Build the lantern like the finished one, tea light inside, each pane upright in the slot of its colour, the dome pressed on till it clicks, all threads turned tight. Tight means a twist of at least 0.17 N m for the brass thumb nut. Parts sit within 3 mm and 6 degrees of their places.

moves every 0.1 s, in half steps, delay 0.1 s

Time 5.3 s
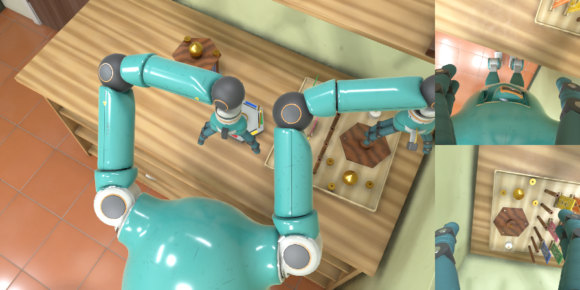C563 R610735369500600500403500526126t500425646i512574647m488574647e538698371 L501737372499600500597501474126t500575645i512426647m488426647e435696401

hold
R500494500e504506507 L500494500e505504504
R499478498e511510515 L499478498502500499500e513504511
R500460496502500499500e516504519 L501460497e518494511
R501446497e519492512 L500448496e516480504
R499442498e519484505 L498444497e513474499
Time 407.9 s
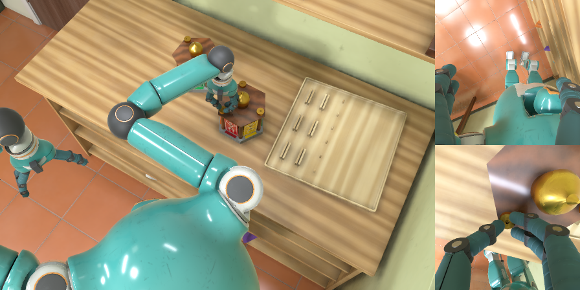C563 R497772424500600500593500463006t500488646i512511647m488511646e438714377 L396719344500600499588501547126t500575645i512426647m488426647e337686305

R500500500500618500500
R502500499500620500500e501508502
R502500499500620500500
R500500500500618500500
R499502498500618500500
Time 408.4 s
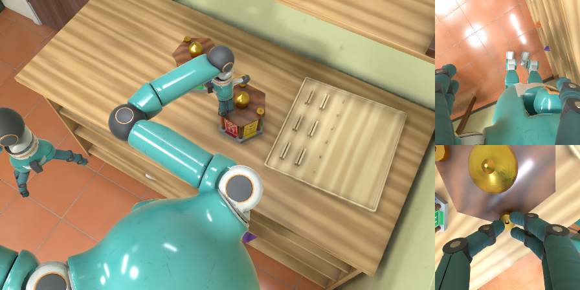C563 R497772424500600500497500400006t500488645i512511647m488511646e438717377 L396719344500600499588501547126t500575645i512426647m488426647e337686305

R499500498500620500500e497510499
R500500500500618500500
R500500500500618500500
R498500501500620500500e500506500
R498500501500620500500
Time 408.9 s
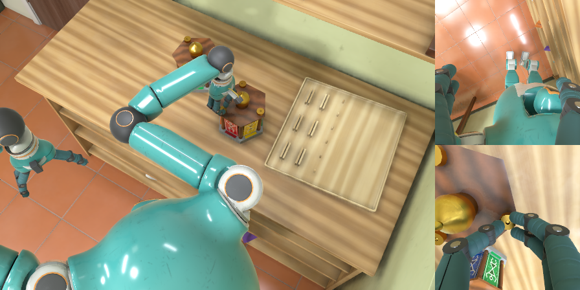C563 R497772424500600500409500458006t500488645i512511647m488511646e438720378 L396719344500600499588501547126t500575645i512426647m488426647e337686305

R500500500501618502500
R500502500500620500500
R498500501500620500500e500506500
R498500501500620500500
R500500500500618500500
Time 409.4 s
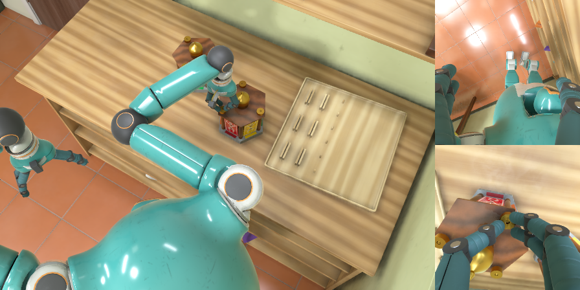C563 R497772424500600500416500554006t500488645i512511647m488511646e438722378 L396719344500600499588501547126t500575645i512426647m488426647e337686305

R500502500500620500500
R500500500500618500500e501504502
R500500500500618500500
R501500502500620500500
R501500502500618500500e501504502
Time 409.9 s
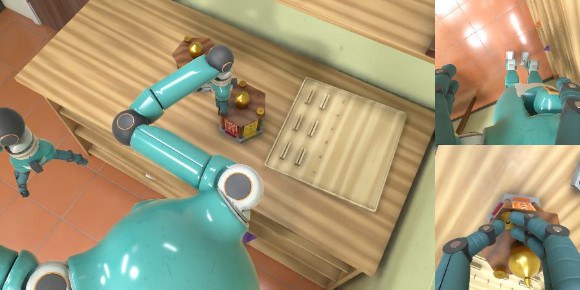C563 R497772424500600500511500599006t500488645i512511647m488511646e438725378 L396719344500600499588501547126t500575645i512426647m488426647e337686305

R500500500500610500500
R500504500500570500500
R500510500500518500500
R500508500500456500500
R499504498500406500500
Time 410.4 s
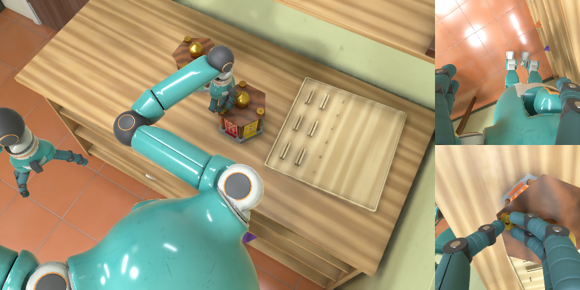C563 R497773424500600500563500578006t500488645i512511647m488511646e438726379 L396719344500600499588501547126t500575645i512426647m488426647e337686305

R499502498500386500500t500500501e498492497
R499500498500382500500
R500500500500380500500
R500502500500380500500e499492498
R500502500500380500500
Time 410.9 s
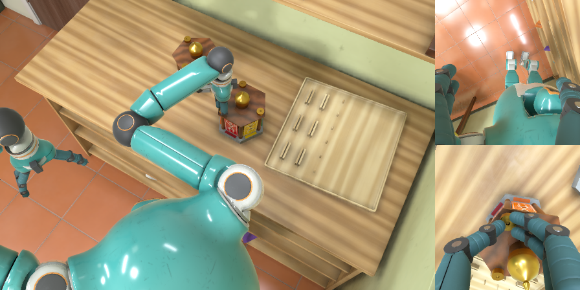C563 R497773424500600500453500588006t500488645i512511647m488512647e438724378 L396719344500600499588501547126t500575645i512426647m488426647e337686305

R502502499500380500500m500498500
R502502499500380500500e500492500
R502502499500382500500
R502502499500382500500t500499500
R502502499500382500500e500490500
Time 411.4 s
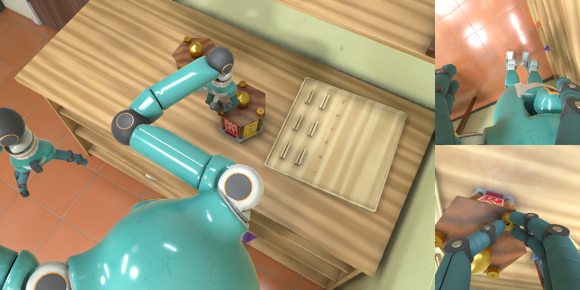C563 R497773424500600501400500508006t500488646i512511647m488512647e438723378 L396719344500600499588501547126t500575645i512426647m488426647e337686305

R502502499500382500500
R502502499499380498500t500499501m500497499
R502502499499380498500e500490500
R502502499500382500500
R503502501500380500500
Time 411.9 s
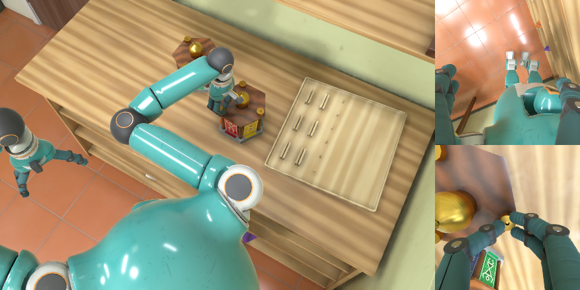C563 R497773424500600501449501414006t500488646i512511647m488511647e438720378 L396719344500600499588501547126t500575645i512426647m488426647e337686306

R503502501499380498500t500499500
R501502502499380498500m500497498e502488499
R501502502500380500500
R501502502500382500500
R501502502500382500500e499488498
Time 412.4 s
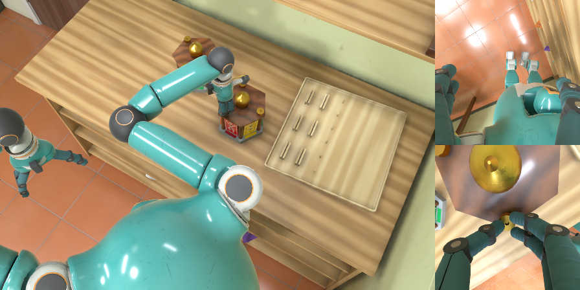C563 R497773424500600501554501416006t500488645i512511647m488511647e438718377 L396719344500600499588501547126t500575645i512426647m488426647e337686305

R499500503500380500500
R499500503500380500500
R498500501500380500500e502486499
R498500501500388500500
R498500501500430500500
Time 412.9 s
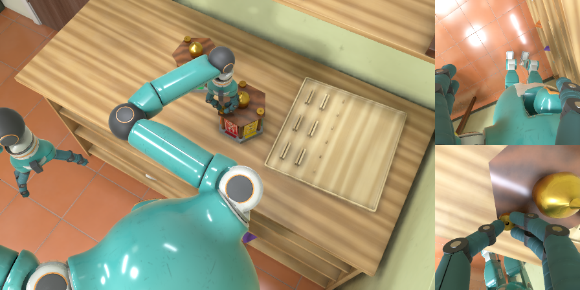C563 R497773424499600500598501520006t500487645i512511647m488511646e439714377 L396719344500600499588501547126t500575645i512426647m488426647e337686305

R499500503502474499500t500500501
Rm500497499
R498502501500500500500
R498502501499502498500
R496496500502502492500
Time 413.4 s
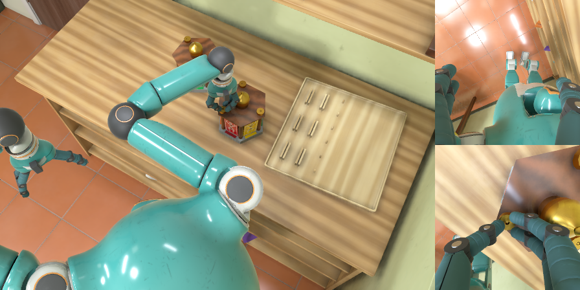C563 R497773424500600500595500531006t500488646i512511647m488511647e438714377 L396719344500600499588501547126t500575645i512426647m488426647e337686305

R493492500505508488500i500501500m500497499
R494494501502550492500
R499498503501594497500t500500499m500501500
R502502503500614500500m500502501
R504502502500618500500e508506514
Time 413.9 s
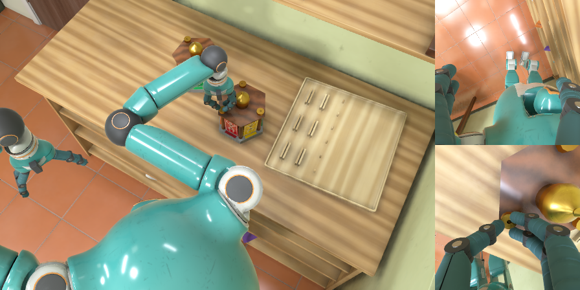C563 R496772424506600499597494475006t500488646i512512647m488510646e437718375 L396719344500600499588501547126t500575645i512426647m488426647e337686305

R503500501500618500500i500499500
R503500501500618500500
R503502501500620500500
R504500502500618500500
R504500500500618500500
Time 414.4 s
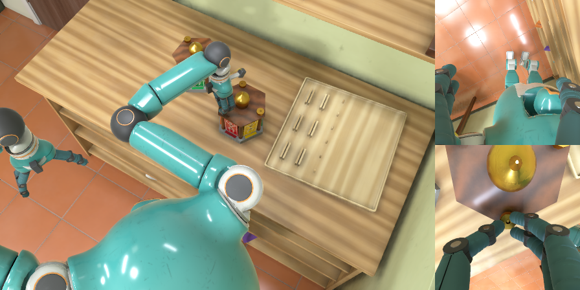C563 R497772424502600494520494402006t500488645i512511647m488511647e439720379 L396719344500600499588501547126t500575645i512426647m488426647e337686305

R504498500500618500500e508500514
R503500498500616500500
R502500496500618500500
R502500496500618500500
R502500496500618500500e500502500
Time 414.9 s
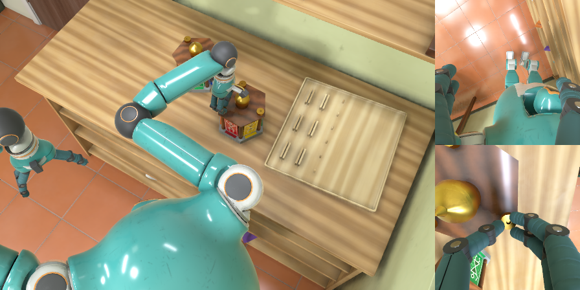C563 R498772424496600496422494437006t500488645i512511647m488511647e441722382 L396719344500600499588501547126t500575645i512426647m488426647e337686306

R501500497500618500500
R498500497501618502500
R498502497500618500500
R498500497500618500500e493504488
R498500497500618500500
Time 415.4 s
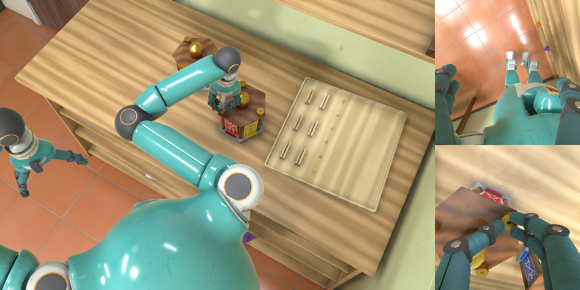C563 R498772423494600503409494541006t500488645i512511647m488511647e439723380 L396719344500600499588501547126t500575645i512426647m488426647e337686305

R496500498500618500500
R497500499500618500500
R497500499500618500500
R497500499500618500500e492506486
R496500500500618500500
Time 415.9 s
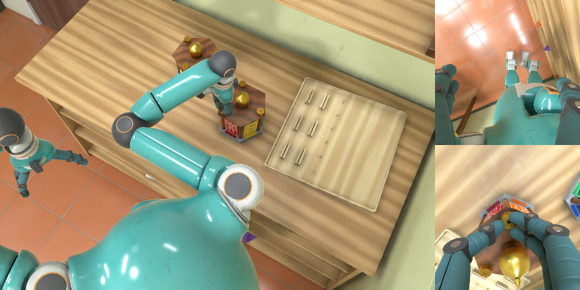C563 R497772423499600506485494599006t500488645i512511647m488511647e437726376 L396719344500600499588501547126t500575645i512426647m488426647e337686305

R497500502500618500500
R497502502500610500500
R498506501501570502500
R500508500501518502500
R502506499500456500500e500494500
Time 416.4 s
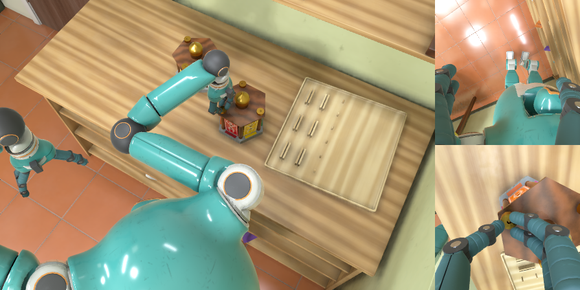C563 R496772423504600505564494577006t500488645i512511647m488511647e436729375 L396719344500600499588501547126t500575645i512426647m488426647e337686305

R502504499500408500500
R502504499500386500500
R503504498500382500500e504490511
R503504498498380501500
R502504499497382499500
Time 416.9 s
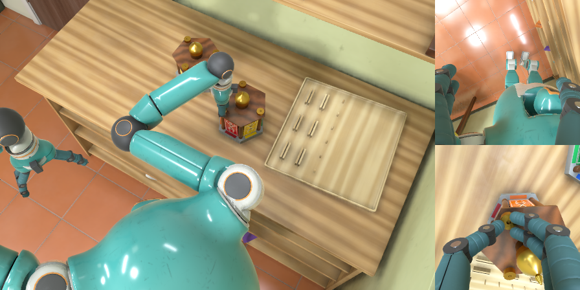C563 R497773423498600507471493595006t500488645i512511647m488511646e437726377 L396719344500600499588501547126t500575645i512426647m488426647e337686306

R503504501499382498500e510486513
R503502501500382500500m500501500e508462509
R503502501500382500500e509464511
R501504502499380498500
R501502502499382498500e508490509
